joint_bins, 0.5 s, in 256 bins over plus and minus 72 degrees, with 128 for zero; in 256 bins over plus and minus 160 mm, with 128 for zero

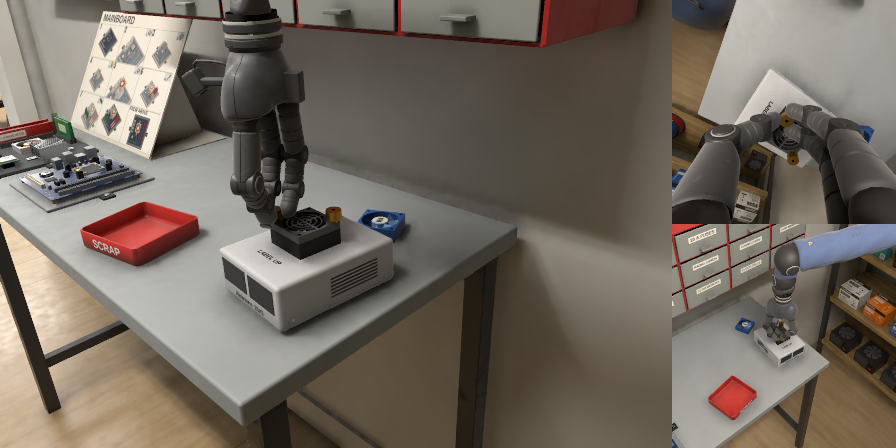R joints -36 118 29 114 -71 16 129, 632 -528 876, 1 0 -100, 100 6 1, 4, tips 0 -15 178, 15 11 179, -15 12 179. Torso joints 538. Base. Camera 96 -845 1140, 83 36 -43, 38 -92 -5

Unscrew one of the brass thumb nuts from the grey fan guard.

134 134 116 128 137 132 65 0 128 128 128 128 128 128 128 128 128 127 128 128 128
